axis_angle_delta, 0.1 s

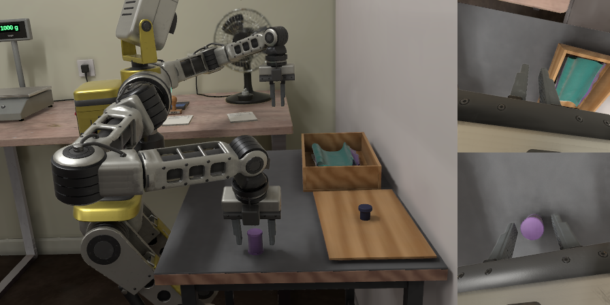R 260 -381 33, 8 30 -95, 97 -24 0, 56. L 448 241 183, 0 0 -100, 97 -24 0, 18. Base. Camera 134 -1260 491, 9 95 -29, 99 -11 -7

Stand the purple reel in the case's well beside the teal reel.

right position: 0.1 0.0 0.1; rotation: -0.67 0.22 -0.71 0.7; gripper: 2.4
base: 0.0 0.0 0.0
